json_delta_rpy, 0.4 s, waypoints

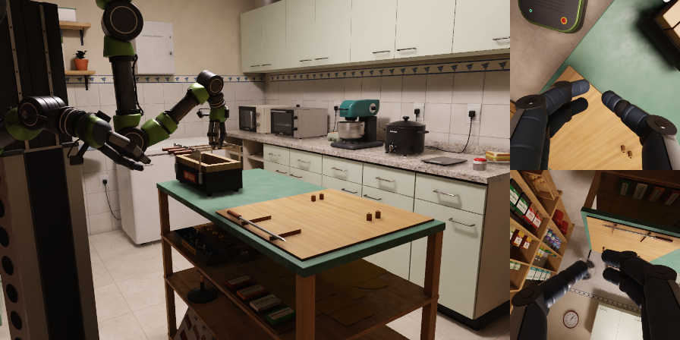R 439 -82 288, 53 59 -60, -84 41 -34, 15, tips 0 -17 145, 12 16 146, -12 16 147. L 238 498 237, 1 -10 -99, -17 98 -10, 14, tips 0 16 145, 12 -15 147, -12 -15 147. Base. Camera 1097 -708 440, -49 85 -20, 87 50 -2

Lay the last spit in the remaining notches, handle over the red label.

{"right": {"position": {"x": -0.1, "y": 0.2, "z": 0.0}, "rotation": {"roll": 0.1, "pitch": 0.0, "yaw": 0.0}, "thumb": {"thumb_x": 0.0, "thumb_y": -0.1, "thumb_z": 0.0}, "index": {"index_x": 0.0, "index_y": -0.4, "index_z": -0.1}, "middle": {"middle_x": 0.0, "middle_y": -0.1, "middle_z": 0.0}}, "left": {"position": {"x": 136.5, "y": -110.5, "z": -0.6}, "rotation": {"roll": -0.5, "pitch": -0.6, "yaw": -26.5}, "thumb": {"thumb_x": 0.0, "thumb_y": 0.0, "thumb_z": -0.1}, "index": {"index_x": 0.0, "index_y": 0.1, "index_z": 0.0}, "middle": {"middle_x": 0.0, "middle_y": 0.1, "middle_z": 0.0}}}
